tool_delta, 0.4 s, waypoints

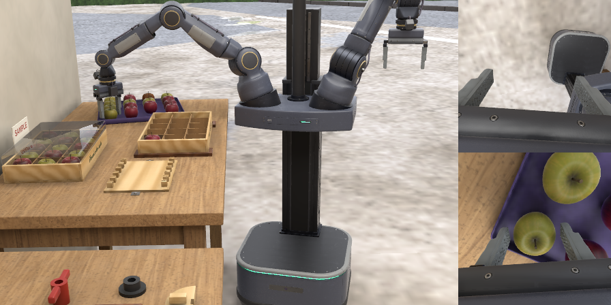R -491 543 2224, 0 100 0, 71 0 70, 68. L 582 326 1922, 0 100 0, -96 0 27, 110. Base. Camera 578, -1 31 95, 100 3 0

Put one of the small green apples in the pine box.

R500500499500501500480 L500499500 B500500500
